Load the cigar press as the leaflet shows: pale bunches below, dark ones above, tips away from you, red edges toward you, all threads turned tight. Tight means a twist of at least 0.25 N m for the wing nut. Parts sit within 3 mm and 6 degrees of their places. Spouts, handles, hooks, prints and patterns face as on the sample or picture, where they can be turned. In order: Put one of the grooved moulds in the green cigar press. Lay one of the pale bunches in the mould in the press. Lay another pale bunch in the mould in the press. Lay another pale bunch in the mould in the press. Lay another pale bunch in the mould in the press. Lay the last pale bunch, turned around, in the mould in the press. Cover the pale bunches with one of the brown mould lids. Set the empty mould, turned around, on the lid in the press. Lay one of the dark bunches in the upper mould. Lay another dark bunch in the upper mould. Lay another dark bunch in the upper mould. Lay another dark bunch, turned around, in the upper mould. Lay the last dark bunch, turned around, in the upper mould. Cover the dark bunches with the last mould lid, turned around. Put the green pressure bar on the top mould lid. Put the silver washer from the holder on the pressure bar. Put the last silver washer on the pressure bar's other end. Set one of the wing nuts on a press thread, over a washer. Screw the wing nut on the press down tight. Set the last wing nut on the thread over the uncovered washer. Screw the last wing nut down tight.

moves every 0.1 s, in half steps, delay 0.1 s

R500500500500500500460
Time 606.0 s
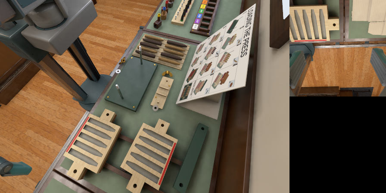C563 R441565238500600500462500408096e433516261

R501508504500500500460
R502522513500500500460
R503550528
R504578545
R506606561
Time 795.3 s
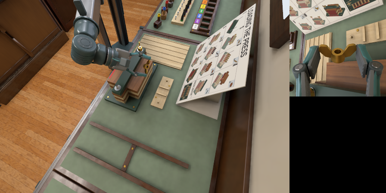C563 R494606338586550513477558422056e447574357

R366500419413488436500
R377504427416494441500
R399508442427498451500
R426512457441500462500
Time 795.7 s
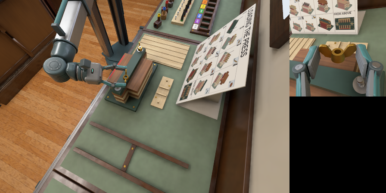C563 R473606326598522502497521402056e422588350

R454510473462502475500
R477506486
hold
hold
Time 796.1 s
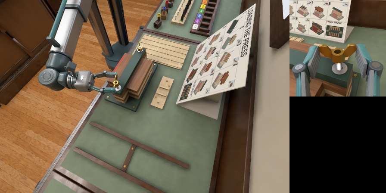C563 R465607322600509498498500400056e412598347

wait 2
R500502500
R501504498501500498500
R501508498
R501512498
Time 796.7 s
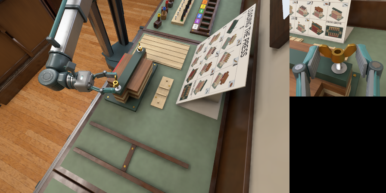C563 R465608322600508498498500400056e411599347

R503516499501500498500
R500518500
R500518500
R500518500
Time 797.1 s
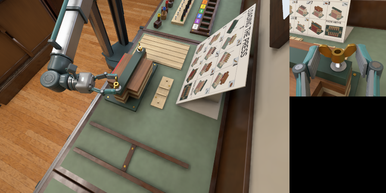C563 R466610322600507498498500400056e412601347

R500516500
hold
R500506500
R500506500500500500511
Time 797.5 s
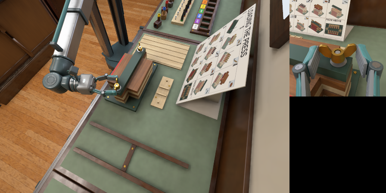C563 R465612322600507498498500400056e411603347

hold
hold
hold
hold
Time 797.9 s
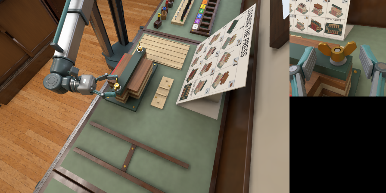C563 R465613322600507498498500400068e411604347

R492498499503500503500
R485496500508500509500
R479488500526504525500
R479482501545508544500
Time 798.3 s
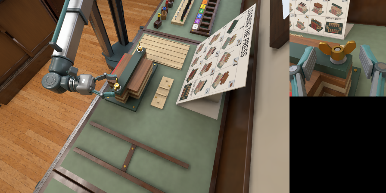C563 R464612322600509498498502400068e411603347

R486480504556514556500
R496482505559520559500
R504486506558524561500
R508486507558528561500
